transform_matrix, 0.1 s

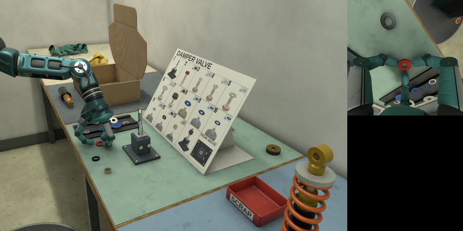R 245 -219 3, 0 0 -100, 9 100 0, 37, tips 0 -27 137, 23 13 137, -23 13 137. Base. Camera -282 -906 501, 73 54 -42, 61 -80 3
matrix: -0.996 0.091 -0.004 0.245 0.091 0.996 -0.004 -0.219 0.004 -0.005 -1.000 0.003; gripper: 0.037; thumb: 0.000 -0.027 0.137; index: 0.023 0.013 0.137; middle: -0.023 0.013 0.137
base: 0.000 0.000 0.000

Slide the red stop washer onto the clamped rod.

matrix: -0.996 0.090 -0.004 0.245 0.090 0.996 -0.005 -0.219 0.004 -0.006 -1.000 -0.003; index: 0.023 0.014 0.136; middle: -0.023 0.014 0.136
